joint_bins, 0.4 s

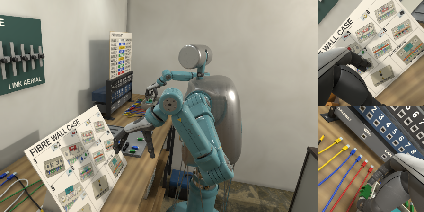R joints 107 95 -94 123 73 -58 31, 462 -419 100, 0 0 -100, 100 4 0, 21, tips 15 22 124, 16 72 125, 6 45 62. L joints -25 55 92 120 89 -107 -5, 271 541 199, 0 0 -100, -100 0 0, 96, tips 15 12 123, 21 -106 124, 4 -106 125. Torso joints 213. Base. Camera 79 1179 574, 18 -94 -30, -97 -22 8

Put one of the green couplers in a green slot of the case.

146 144 114 73 171 136 45 16 128 128 128 128 128 128 128 128 128 130 128 127 128 127 127 128 255 128 128 128 128 128 128 128 128 128 128 128 128 128
